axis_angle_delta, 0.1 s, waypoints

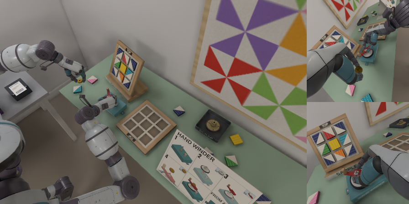R 682 246 89, 33 72 -61, 90 -43 -2, 16, tips 22 33 153, 23 83 154, 9 56 78. L 588 403 186, 0 0 -100, -81 59 0, 12, tips 22 -35 153, 24 -79 154, 9 -56 78. Base. Camera 474 -546 1099, 33 47 -81, 80 -60 -2

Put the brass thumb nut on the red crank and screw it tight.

right position: -1.1 -3.7 3.3; rotation: -0.56 0.83 0.05 0.3; gripper: 2.3; thumb: 0.0 -0.6 0.0; index: -0.1 0.6 0.0; middle: 0.0 -0.1 0.6
left position: 0.2 -5.2 -0.2; rotation: 0.00 0.00 1.00 13.7; gripper: 0.0; thumb: 0.1 -1.3 -0.3; index: 0.2 1.3 -0.4; middle: 0.0 0.0 0.0
base: 0.0 0.0 0.0
